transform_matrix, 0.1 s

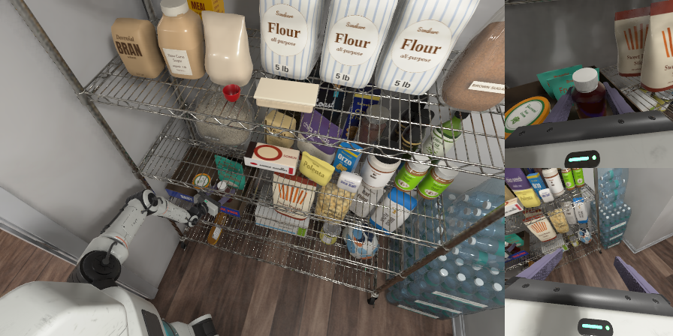R 437 -283 1011, 66 36 -66, 26 -93 -24, 128. L 497 620 621, 86 42 -30, 44 -90 0, 70. Camera 330 -94 1782, 24 53 -81, 88 -47 -5
right matrix: 0.701 0.261 0.663 0.437 0.011 -0.934 0.356 -0.283 0.713 -0.242 -0.658 1.011; gripper: 0.128
left matrix: 0.269 0.441 0.856 0.497 0.136 -0.898 0.419 0.620 0.953 0.004 -0.302 0.621; gripper: 0.070

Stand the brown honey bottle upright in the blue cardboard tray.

left matrix: 0.323 0.441 0.837 0.500 0.157 -0.898 0.412 0.622 0.933 -0.002 -0.359 0.597; gripper: 0.065
